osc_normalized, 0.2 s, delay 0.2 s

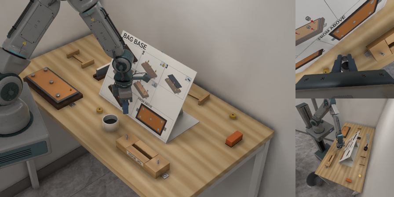R 494 -4 80, 0 -1 -100, -26 -96 1, 17. Base. Camera 1 -1284 1202, 33 72 -62, 91 -42 0

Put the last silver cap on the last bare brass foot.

[-0.122, 0.258, -0.007, 0.000, 0.000, 0.000, 1.00, 0.000, 0.000, 0.000]
